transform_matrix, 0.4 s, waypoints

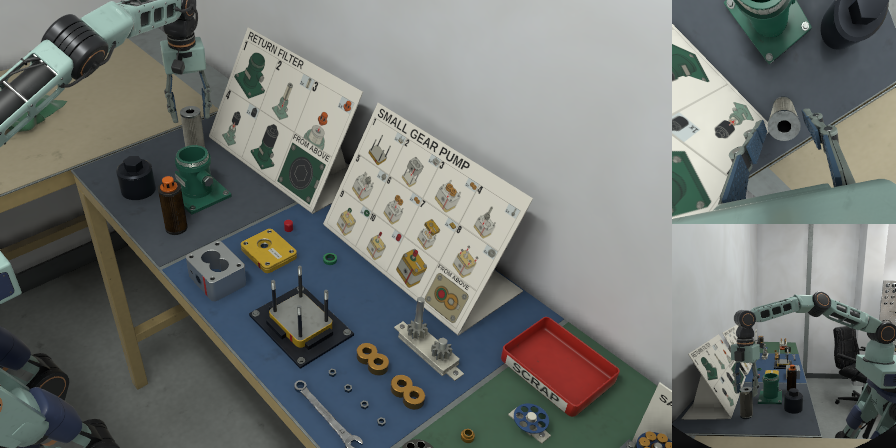R 673 201 115, -1 2 -100, -90 43 2, 64. Base. Camera -114 -1197 1080, 51 56 -65, 74 -67 0
matrix: -0.428 -0.903 -0.011 0.673 -0.903 0.428 0.017 0.201 -0.011 0.017 -1.000 0.115; gripper: 0.064
base: 0.000 0.000 0.000

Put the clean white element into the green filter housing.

matrix: -0.424 -0.905 -0.010 0.673 -0.905 0.424 0.016 0.201 -0.010 0.016 -1.000 0.115; gripper: 0.039
